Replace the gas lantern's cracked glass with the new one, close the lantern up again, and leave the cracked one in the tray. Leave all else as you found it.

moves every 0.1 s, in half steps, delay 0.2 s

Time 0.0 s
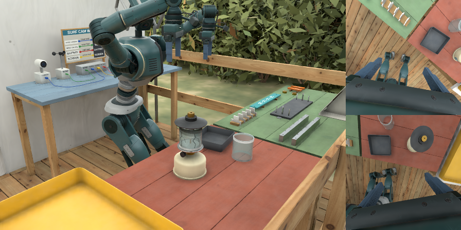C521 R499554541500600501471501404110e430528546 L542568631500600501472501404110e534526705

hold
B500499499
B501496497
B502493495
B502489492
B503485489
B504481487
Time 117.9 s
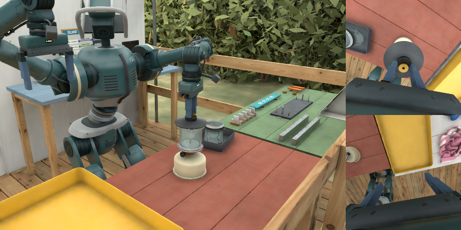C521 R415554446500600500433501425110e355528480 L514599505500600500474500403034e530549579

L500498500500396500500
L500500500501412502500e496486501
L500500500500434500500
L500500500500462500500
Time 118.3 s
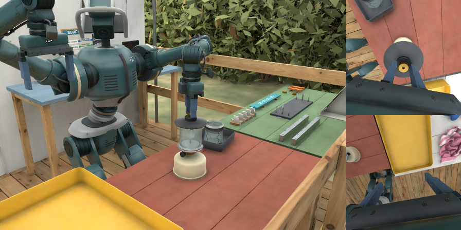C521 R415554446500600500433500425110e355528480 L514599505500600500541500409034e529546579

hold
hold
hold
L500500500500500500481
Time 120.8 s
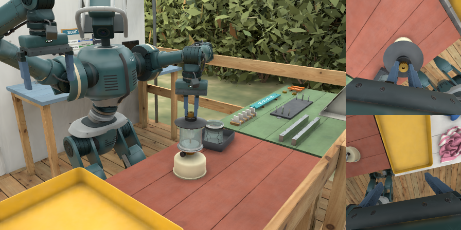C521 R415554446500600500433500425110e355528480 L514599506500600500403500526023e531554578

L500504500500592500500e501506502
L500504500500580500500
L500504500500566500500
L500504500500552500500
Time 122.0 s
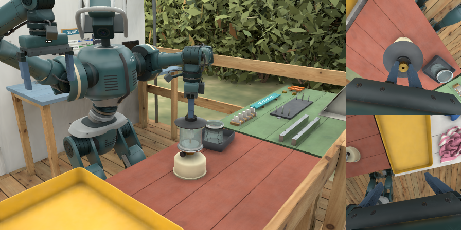C521 R415554446500600500433500425110e355528480 L514599505500600501517499599023e531557577

L498504501500542500500
L498504501500542500500
L498504501500542500500
L498504501500542500500
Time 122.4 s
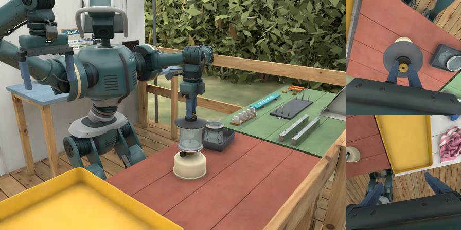C521 R415554446500600500433501425110e355528480 L514599505500600500551500586023e531557578

L498504501500536500500
L498504501500524500500
L498504501500518500500
L498504501500516500500
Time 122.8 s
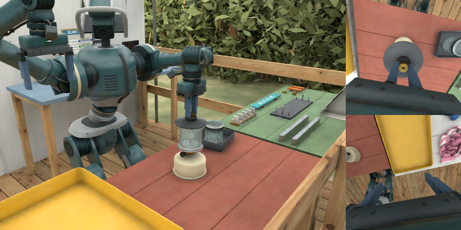C521 R415554446500600500433501425110e355528480 L514599505500600500571500570023e531557577

L498504501500514500500
L498504501500514500500
L498504501500516500500
L498504501501516502500
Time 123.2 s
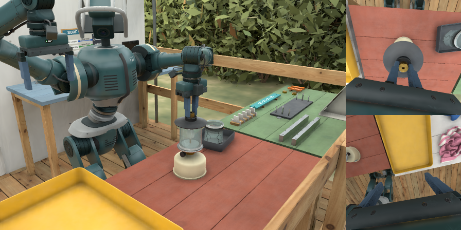C521 R415554446500600500433501425110e355528480 L514599505500600500579500562023e532558577

L500500500500496500500
hold
hold
hold
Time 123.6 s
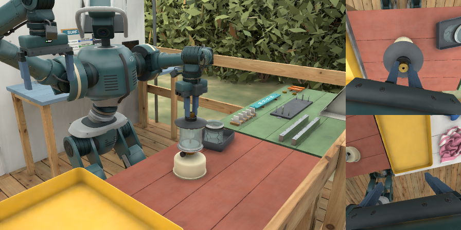C521 R415554446500600500433500425110e355528480 L514599505500600500582500558023e532558577

hold
L500498500500496500540
L500496500500496500540
L500480500500498500540
L501464502501496502540
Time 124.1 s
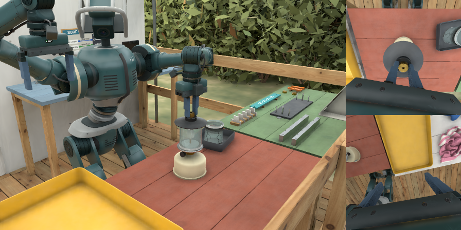C521 R415554446500600500433500425110e355528480 L514598505500600500581500559030e532558577

L505446512501486502540
L514436525500474500540e501454523
L526440541500470500540e510448545
L533452553500470500539e515454556
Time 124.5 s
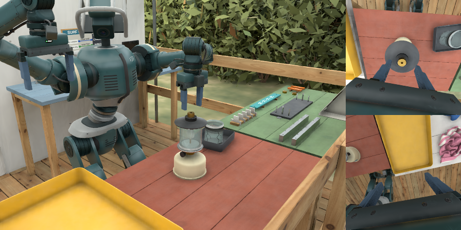C521 R415554446500600500433501425110e355528480 L516587508500600500574500567071e531551579

L537466561500470500500e517462565
L538474565500470500500e520476565
L538480562501472502500e519490561
L535484555501476502500
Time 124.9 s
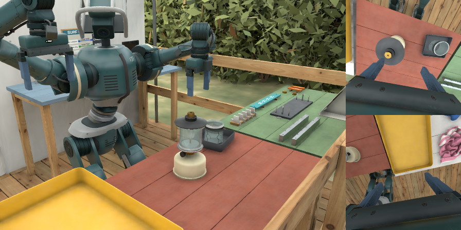C521 R415554446500600500433501425110e355528480 L523580519500600500559500581102e534544589

L527490543500482500500
L518492530500486500500e504490531
L508496515e499488517
hold
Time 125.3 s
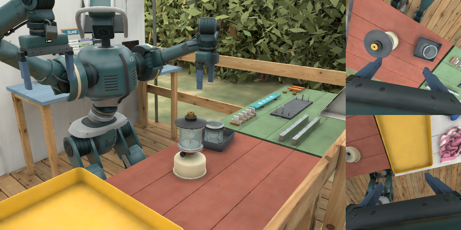C521 R415554446500600500433501425110e355528480 L530577530500600500544500590110e537543601

hold
hold
hold
hold
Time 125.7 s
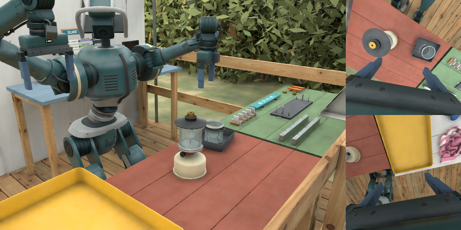C521 R415554446500600500433500425110e355528480 L530576531500600500543500590110e537541603

hold
hold
hold
hold
